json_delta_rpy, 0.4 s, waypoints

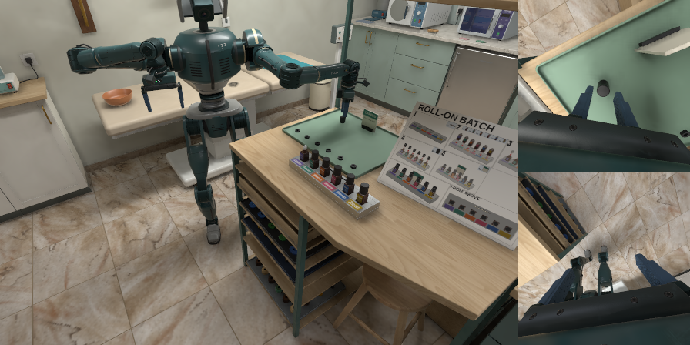R 366 -199 232, 0 0 -100, 0 -100 0, 110. L 288 592 60, 0 0 -100, 95 -30 0, 38. Base. Camera 1470 -74 685, -79 16 -60, 22 97 -4

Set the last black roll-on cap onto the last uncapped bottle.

{"right": {"position": {"x": 0.0, "y": 0.0, "z": -0.1}}, "left": {"position": {"x": -0.4, "y": -0.8, "z": -29.4}, "rotation": {"roll": -0.2, "pitch": 0.1, "yaw": 0.0}}}
